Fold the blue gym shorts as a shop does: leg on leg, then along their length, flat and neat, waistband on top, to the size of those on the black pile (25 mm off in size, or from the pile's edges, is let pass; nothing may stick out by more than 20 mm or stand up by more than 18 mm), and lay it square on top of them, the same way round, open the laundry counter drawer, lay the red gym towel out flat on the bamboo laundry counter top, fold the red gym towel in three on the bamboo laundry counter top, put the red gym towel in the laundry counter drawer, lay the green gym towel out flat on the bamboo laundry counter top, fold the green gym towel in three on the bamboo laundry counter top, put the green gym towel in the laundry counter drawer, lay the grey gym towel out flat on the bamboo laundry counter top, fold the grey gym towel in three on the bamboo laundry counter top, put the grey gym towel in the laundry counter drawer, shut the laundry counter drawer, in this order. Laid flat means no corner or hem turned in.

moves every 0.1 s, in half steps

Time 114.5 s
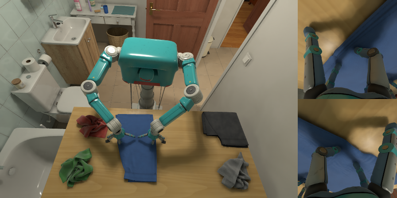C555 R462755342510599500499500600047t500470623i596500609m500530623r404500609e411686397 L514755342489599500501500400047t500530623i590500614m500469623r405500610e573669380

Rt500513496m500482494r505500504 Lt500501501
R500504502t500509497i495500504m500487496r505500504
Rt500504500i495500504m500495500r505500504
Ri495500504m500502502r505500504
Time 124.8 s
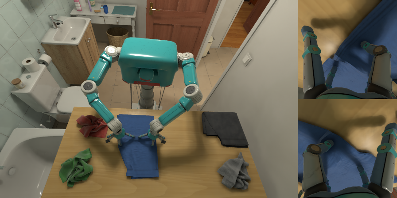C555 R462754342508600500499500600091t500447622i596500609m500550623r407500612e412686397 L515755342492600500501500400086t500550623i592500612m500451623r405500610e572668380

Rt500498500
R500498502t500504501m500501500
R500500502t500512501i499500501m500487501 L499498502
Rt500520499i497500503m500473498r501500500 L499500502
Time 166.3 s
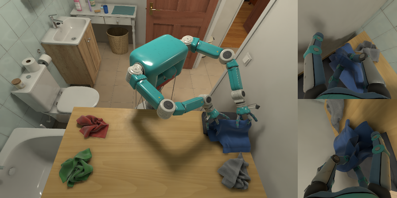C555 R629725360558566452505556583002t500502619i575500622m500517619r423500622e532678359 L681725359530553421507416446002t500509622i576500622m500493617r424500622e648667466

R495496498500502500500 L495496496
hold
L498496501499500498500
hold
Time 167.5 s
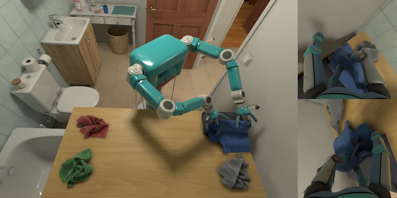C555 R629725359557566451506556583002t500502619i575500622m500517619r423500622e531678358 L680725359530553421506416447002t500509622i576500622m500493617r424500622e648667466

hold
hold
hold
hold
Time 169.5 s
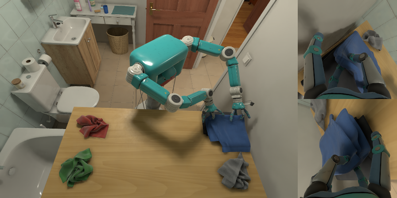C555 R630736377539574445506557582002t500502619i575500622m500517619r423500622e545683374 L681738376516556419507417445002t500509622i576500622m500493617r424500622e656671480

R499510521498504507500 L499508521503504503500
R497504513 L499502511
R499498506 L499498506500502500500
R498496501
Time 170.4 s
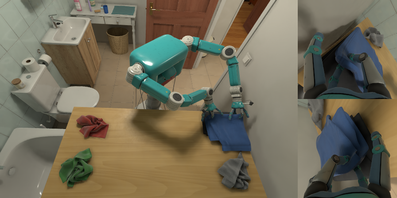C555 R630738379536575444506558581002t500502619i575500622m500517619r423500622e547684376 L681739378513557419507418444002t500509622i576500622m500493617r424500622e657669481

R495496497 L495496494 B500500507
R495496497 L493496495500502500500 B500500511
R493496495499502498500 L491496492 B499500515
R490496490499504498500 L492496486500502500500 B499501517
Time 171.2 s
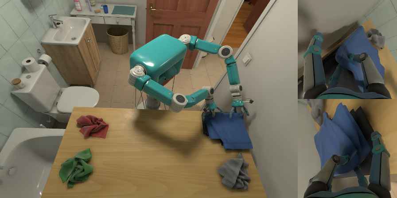C555 R632738382537575445503558582002t500502619i575500622m500517619r423500622e551684374 L683739382515557419509418444002t500509622i576500622m500493617r424500622e650668481

R476496475500508500500 L475494461499508498500 B499505523
R478496474500508500500 L479496461500508500500e476506456 B499506523
R475498473500508500500 L477496457500508500500e474508455 B499507523
R473496472500508500500 L475496456500508500500e473512456 B499508523
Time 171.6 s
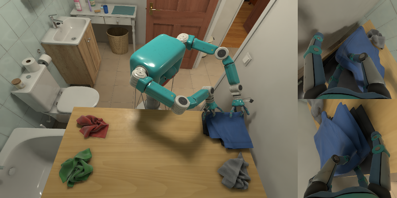C555 R633738382538575446502558582002t500502619i575500622m500517619r423500622e554684370 L684739383516557419509418444002t500509622i576500622m500493617r424500622e644669479

R475496473500510500500 L474496457500508500500 B498509522
R475498473500510500500 L476498458500508500500 B498510520
R476496472500508500500 L475494459500508500500 B499511521
R477496478500506500500 L478496462500508500500 B499512518
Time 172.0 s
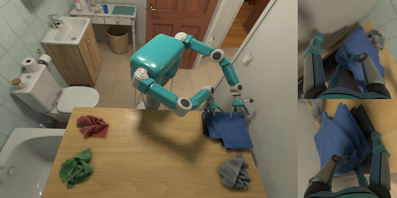C555 R633738382538575446502558582002t500502619i575500622m500517619r423500622e557684366 L684739383516557419509418444002t500509622i576500622m500493617r424500622e637672476

R478498478500508500500 L479498463500508500500 B498513513
R477496476500508500500 L478496464499508498500 B498514513
R481496483500506500500 L480494472499506498500 B498514513
R488498488500504500500 L486498480500504500500 B498515508
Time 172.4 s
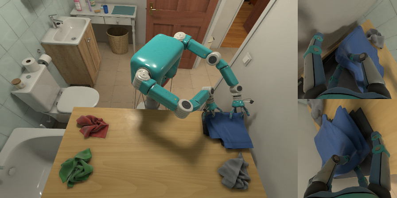C555 R632738381537575445504557582002t500502619i575500622m500517619r423500622e558684363 L683739381515557419508418444002t500509622i576500622m500493617r424500622e631677474

R488498488500504500500 L487498482500504500500 B498516505
R487496491499504498500 L488496483
R490496492 L488496488500502500500
R492496493498502501500 L492498493500502500500
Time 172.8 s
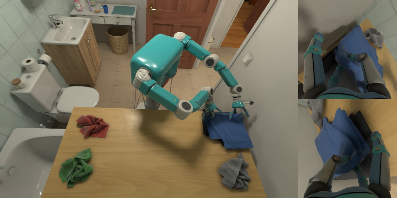C555 R631738379537575445505558581002t500502619i575500622m500517619r423500622e558684361 L682739379514557419507418444002t500509622i576500622m500493617r424500622e628681471

R494496496 L495498494
hold
hold
hold
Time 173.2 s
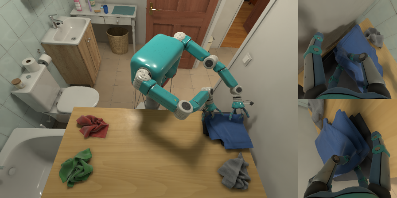C555 R630738379536575444505558581002t500502619i575500622m500517619r423500622e558684361 L682739378514557419507418444002t500509622i576500622m500493617r424500622e627683471

L498496501 B500500500
hold
hold
hold
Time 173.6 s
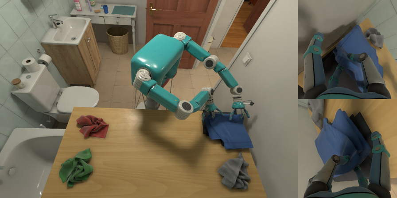C555 R631738379536575444505558581002t500502619i575500622m500517619r423500622e558684361 L682739378514557419507418444002t500509622i576500622m500493617r424500622e628683471

hold
hold
hold
hold
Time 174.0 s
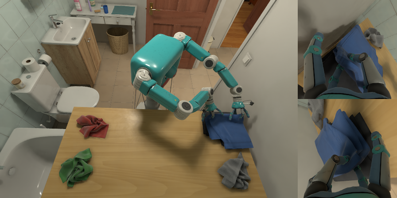C555 R630738379536575444505558581002t500502619i575500622m500517619r423500622e558684361 L682739378514557419507418444002t500509622i576500622m500493617r424500622e627683471

R498500505499502503500 L496498506500502500500
R498502510496504506500 L499502512501502502500
R499504513494506507500 L500504515502504504500
R499504513494508507500 L498504516
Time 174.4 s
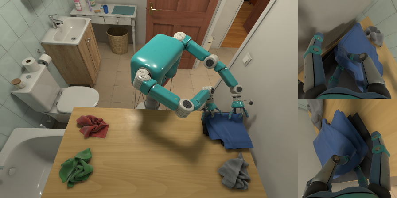C555 R630740381531575441506561579002t500502619i575500622m500517619r423500622e560684364 L682740380511557419507418443002t500509622i576500622m500493617r424500622e628683472

R498504516495508509500 L497504517503504501500
R498504516493508510500 L497504517503506503500
R499506518493508510500 L497506519503506503500e512508512
R499506518493508510500 L499506518502504504500
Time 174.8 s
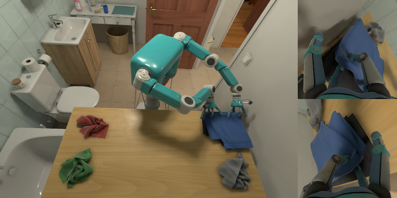C555 R630741384521574436506565576002t500502619i575500622m500517619r423500622e564686371 L681742384507559420507419441002t500509622i576500622m500493617r424500622e630682474

R499506518493508510500 L499506518502504504500
R497504519492508510500 L497506519502504504500
R500504520492510510500 L499504518502504504500
R500504520493510510500 L499504518502504504500
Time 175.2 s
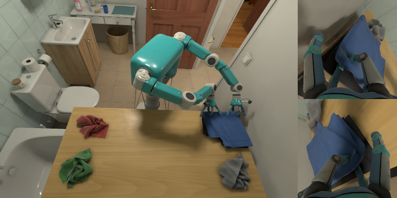C555 R630743388511571430506569572002t500502619i575500622m500517619r423500622e567687381 L681744387503560420507420440002t500509622i576500622m500493617r424500622e632683476

R499504518493508508500 L498504516501504502500
R500504515493508508500 L498504516501504502500
R500502515493508508500 L498504516501504502500
R498502516494508507500 L498502516503504501500
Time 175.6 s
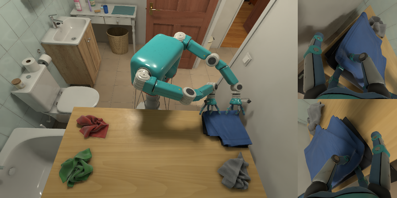C555 R630744391503567426506574568002t500502619i575500622m500517619r423500622e570689391 L681746390499561421507421439002t500509622i576500622m500493617r424500622e633684478

R499502512496506506500 L499500513
R497500508495504504500 L498500510501502502500
R498498505 L499500507
hold
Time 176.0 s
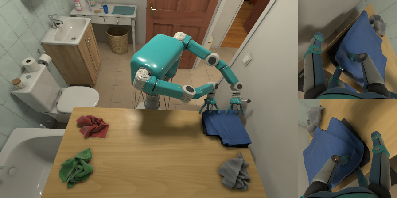C555 R630745392499566425505575566002t500502619i575500622m500517619r423500622e570690396 L682747392498561421507421439002t500509622i576500622m500493617r424500622e633684479

hold
hold
hold
R498496501t500520481i502500499m500468476r499500499 Lt500475479i502500499m500527477r498500499
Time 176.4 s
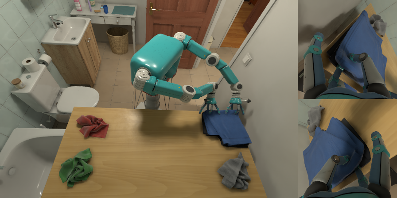C555 R630745392499566425505575566002t500502619i576500622m500517619r423500622e570690396 L681747392498561421507421439002t500509622i576500622m500493617r424500622e633684479

Rt500502495i510500495m500482491r491500495 L498494501t500491491i509500495m500511493r490500495
R498494501t500479503i512500493m500502502r488500493 Lt500511500i514500492m500488504r485500491
R498492501t500472504i518500488m500511504r489500493 L499492503t500518501i516500490m500479506r485500490
R498492501t500472503m500515504r489500492 L498490501t500519502i514500490m500475507r487500490
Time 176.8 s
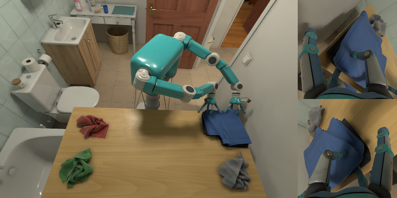C555 R630744392499566425505575566027t500481622i590500614m500521622r412500615e570690396 L682746392498561421507421439024t500521622i590500614m500484620r410500614e634683479

R498494501t500484502m500512503r491500493 Lt500513502i508500494m500477505
R498494501t500495500m500504501r493500494 L496496502t500504501i505500496m500481504
R500494500t500501500i502500498 L496498502t500499500m500483503
R500494500i501500499r498500498 L498500501m500484502
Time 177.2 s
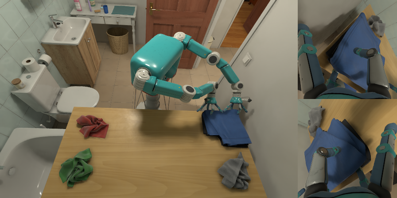C555 R630744392499566425506575566044t500471623i596500609m500528623r405500609e571689396 L682744392498561421507421439042t500529623i596500608m500473623r404500609e634681479

R499494503 L498500501m500485502
R499494503 L496500502
Ri502500498
hold
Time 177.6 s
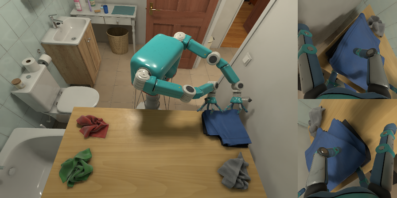C555 R630743392499566425506575566043t500472623i595500610m500528623r404500608e571689396 L682744392498561421507421439044t500528623i597500608m500471623r404500608e634681479

R498496501 Lm500489502
hold
hold
Lm500490503
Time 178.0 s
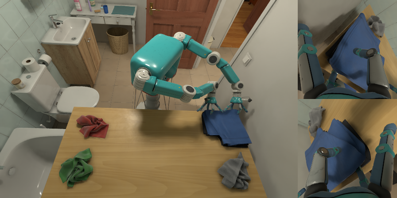C555 R630743392499566425506575566043t500472623i595500610m500528623r404500608e571689396 L682744392498561421507421439044t500528623i597500608m500470623r404500608e634681479

Lm500491503
L497502503
R500498509504498498500 L499502512
R500496520506494495500 L498502521m500491502
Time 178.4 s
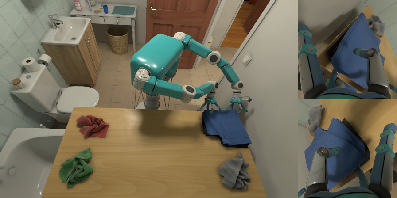C555 R630743393501567426505574567043t500472623i595500610m500528623r404500608e571689395 L682744393498561421507421439043t500528623i597500608m500471624r404500608e635680480

R498494525508492494500 L497502528m500491502
R497494528510492493500 L496502530
R495494528514494492500 L494498531503500501500m500498500
R495490533516494491500 L493492534504498500500m500506498
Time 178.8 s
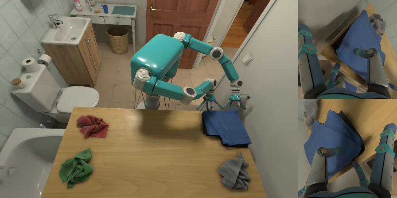C555 R630742400509573432505567574043t500472623i595500610m500528623r404500608e570688391 L681744400498563422507422437050t500528623i597500608m500464625r404500608e638674485

R491486533516494491500 L491486535507498497500m500508498
R488484532518494492500 L491482533509498496500m500507498
R487482521519496494500 L491480524510496498500
R488478512518498496500 L489478516510496498500
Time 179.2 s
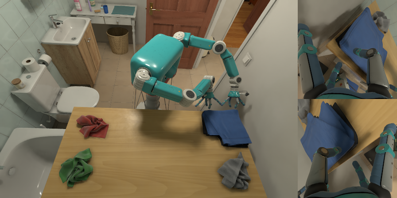C555 R628739406515581443506557582043t500472623i595500610m500528623r404500608e569687385 L680741406501568426507426433043t500528623i597500608m500472623r404500608e640663489

R487474506517498499500e494476468 L490474511510498498500
R485470505515500500500e495466469 L489472509510498498500
R484466503515500500500e492472468 L488470508507498497500
R484466503515500500500e494470472 L486470504507498497500
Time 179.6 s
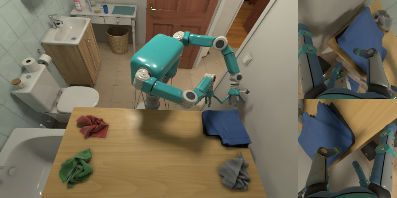C555 R625733407516587454506546589043t500472623i595500610m500528623r404500608e568682378 L678736408504572431507431428042t500528623i597500608m500472623r404500608e638654489

R486466502513500499500e492466473 L489470505508498499500
R486466502511500500500e492476477 L488468503508498499500
R487466499511500500500e490484478 L488468503507498497500e487468495
R487470499511500500500e491488480 L489472500505500498500e488474499
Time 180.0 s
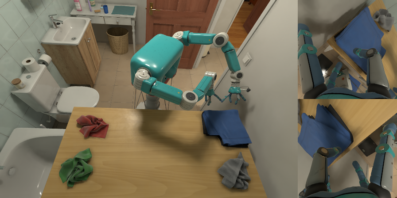C555 R622727407516591461506538592043t500472623i595500610m500528623r404500608e566676373 L675730408507576435507435424042t500528623i597500608m500472623r404500608e635646487

R492482501 L494482501e496488500
hold
hold
hold
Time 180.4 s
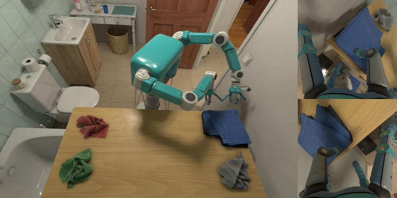C555 R622726407516591463506537593043t500472623i595500610m500528623r404500608e565675371 L675729408506576436506435424042t500528623i597500608m500472623r404500608e634644487

R498496501
hold
hold
R500496500
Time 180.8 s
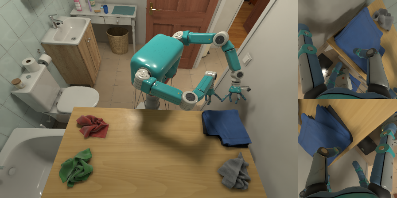C555 R622726407516591463506537593043t500472623i595500610m500528623r404500608e565675371 L675729408506576436506435424042t500528623i597500608m500472623r404500608e634644487

hold
hold
hold
R490496478505500502500t500505500i501500499m500494500
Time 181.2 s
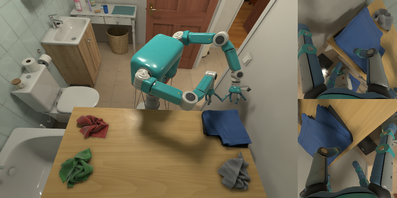C555 R622725406516592463506536593043t500472623i595500610m500528623r404500608e565675372 L675729408506576436506435424042t500528623i597500608m500472623r404500608e634644487

R482496455510500502500
R477498438514500502500t500505500
R477500434515500504500t500504499m500493498
R478498427516500506500t500514494i499500500m500480490r503500503
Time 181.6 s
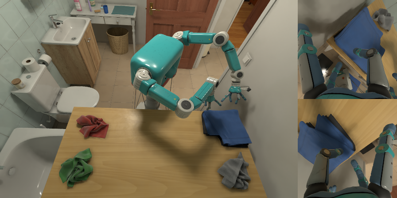C555 R617726393513595473505526596029t500478623i594500610m500520623r404500608e558677359 L675729408506576436506435424042t500528623i597500608m500472623r404500608e634644487

R478498422518498505500t500501500i503500498m500499500r499500500
R481498419518498505500m500504502
R486498419518500505500i502500498r499500499
R491500416516500506500i503500497
